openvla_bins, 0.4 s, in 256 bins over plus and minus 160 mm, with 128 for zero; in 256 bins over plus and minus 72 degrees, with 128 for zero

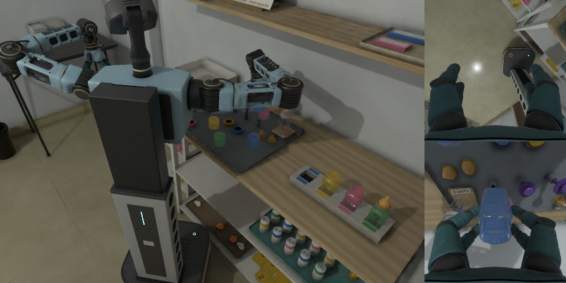R 239 -218 1421, 23 65 73, -58 -51 64, 46, tips 19 -30 130, 19 32 131, -19 30 131, -19 -30 131. L -526 -305 1349, 0 78 62, 99 11 -13, 112, tips 19 66 131, 19 -66 131, -19 -66 131, -19 66 131. Base. Camera 893, 0 -78 -62

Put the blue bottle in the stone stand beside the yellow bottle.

147 173 78 128 150 146 71 128 128 128 128 128 128 128 128 128 128 128 128 128 128 128 128 128 128 255 128 128 128 128 128 128 128 128 128 128 128 128 128 128 128
